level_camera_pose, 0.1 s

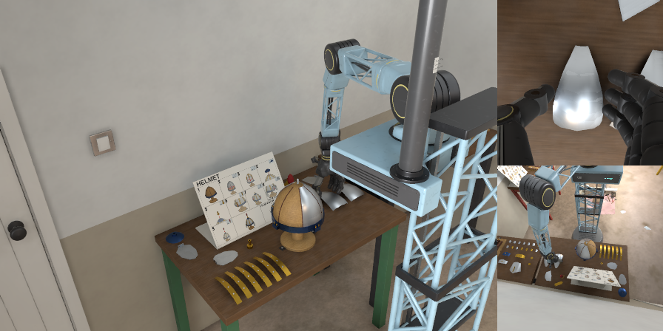R 311 1157 1777, 0 100 1, 82 0 58, 75, tips 0 -50 176, 30 48 178, 0 48 178, -30 49 178. Base. Camera 1200, -3 49 87, 100 6 0
R578789694500600501582500558075t500500500i500500500m500500500r500500500 B500500500

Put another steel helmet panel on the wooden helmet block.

R578789694500600501582500558071t500503500i500497500m500496500r500496500
